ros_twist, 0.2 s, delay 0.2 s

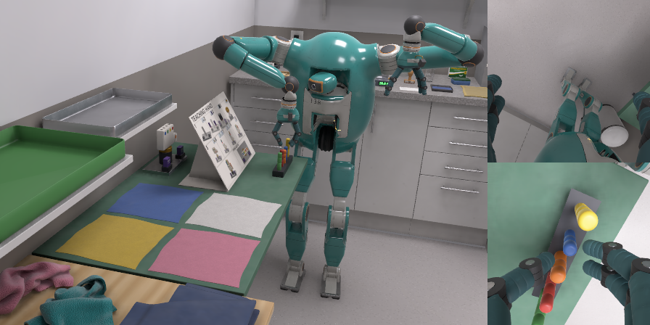R 323 -135 99, 2 0 -100, -40 92 -1, 28, tips 0 -23 145, 12 22 147, -12 22 147. L 340 296 353, 0 0 -100, 50 -87 0, 126, tips 0 75 145, 12 -74 147, -12 -74 147. Base. Camera 2300 161 776, -91 -22 -36, -24 97 3

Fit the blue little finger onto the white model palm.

right_twist: {linear: {x: 0.000, y: 0.000, z: -0.016}, angular: {x: 0.00, y: 0.00, z: 0.00}}
right_gripper: {position: 0.026}
right_thumb: {thumb_x: 0.000, thumb_y: 0.006, thumb_z: -0.002}
right_index: {index_x: 0.000, index_y: -0.007, index_z: 0.000}
right_middle: {middle_x: 0.000, middle_y: -0.005, middle_z: -0.001}
left_twist: {linear: {x: 0.000, y: 0.000, z: 0.000}, angular: {x: 0.00, y: 0.00, z: 0.00}}
left_gripper: {position: 0.126}
left_thumb: {thumb_x: 0.000, thumb_y: 0.000, thumb_z: 0.000}
left_index: {index_x: 0.000, index_y: 0.000, index_z: 0.000}
left_middle: {middle_x: 0.000, middle_y: 0.000, middle_z: 0.000}
cmd_vel: {linear: {x: 0.000, y: 0.000}, angular: {z: 0.00}}
